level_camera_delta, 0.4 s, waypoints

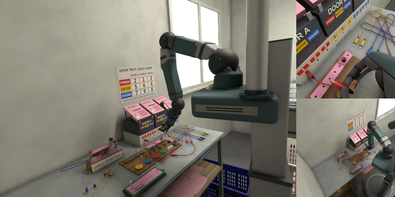R 42 401 975, -71 70 -6, 41 48 77, 0, tips 17 36 106, 19 56 108, 7 46 63. Camera 527, -2 18 98, 99 10 0

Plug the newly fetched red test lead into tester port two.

R467552560477536505500t503519488i504482487m500499500
